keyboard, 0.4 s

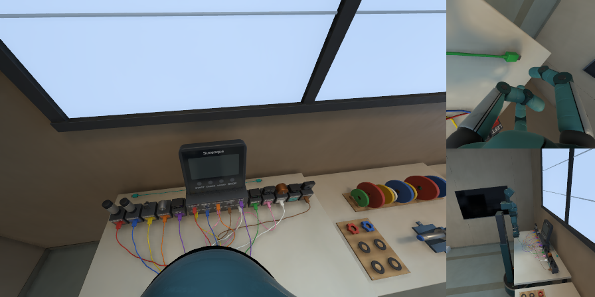R -366 786 -75, -68 73 -12, -71 -69 -14, 37, tips 0 30 107, 22 13 152, -22 13 153. Base. Head -8 45. Camera 849, 0 71 70, 100 0 0

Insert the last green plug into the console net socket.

> d2 f2 s8 q2
